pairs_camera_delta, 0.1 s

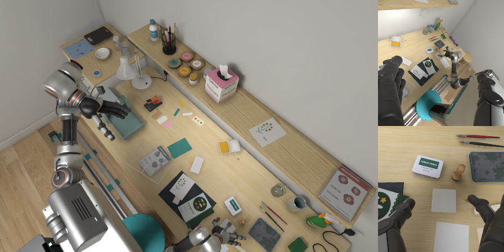R 205 550 1164, 46 2 89, 75 53 -40, 95, tips 0 -57 145, 23 102 129, 0 56 147, -23 101 131. L -270 -8 810, 75 56 35, -8 61 -79, 126, tips 0 76 145, 23 -74 147, 0 -74 147, -23 -74 147. Camera 2139, 0 -49 -87

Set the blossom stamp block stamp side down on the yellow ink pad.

R: position x=+0 y=+26 z=+14 rotation rx=+1.3 ry=-1.6 rz=+6.6 grip=+1 thumb thumb_x=+0 thumb_y=+0 thumb_z=+0 index index_x=+0 index_y=+0 index_z=+0 middle middle_x=+0 middle_y=+0 middle_z=+0 ring ring_x=+0 ring_y=+2 ring_z=-2 | L: position x=+0 y=+0 z=+0
